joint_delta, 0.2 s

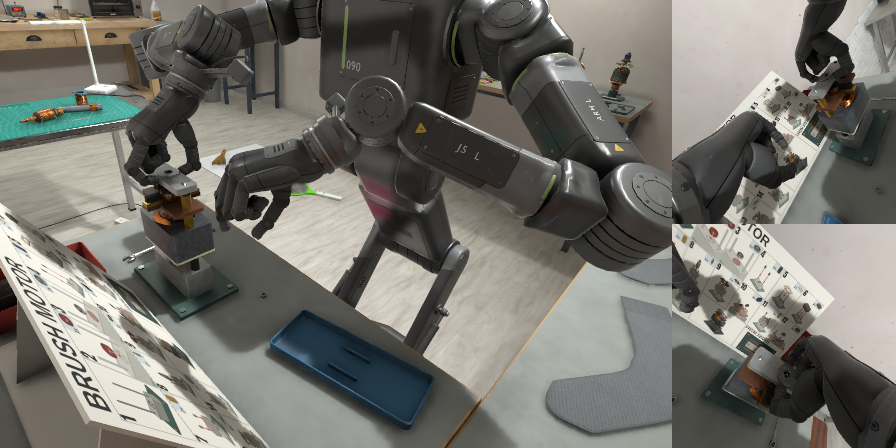R joints 71 32 -73 118 42 -96 76, 446 -75 1015, -1 0 -100, 100 0 -1, 18, tips 17 24 106, 17 69 107, 6 45 62, -10 43 56, -22 42 51. L joints 46 50 -53 128 40 -59 34, 438 104 1017, 25 -18 -95, -78 55 -31, 15, tips 15 -26 124, 15 -68 125, 7 -44 74, -10 -40 66, -21 -39 60. Torso joints 359. Base. Camera 694 490 1303, -64 -56 -52, -69 72 6

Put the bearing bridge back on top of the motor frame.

R500500500499501499499485t500505498i501493498m500500500r500499500l500500500 L500500500500501500500500t500500500i500501500m500500500r500500500l500500499 B500500500
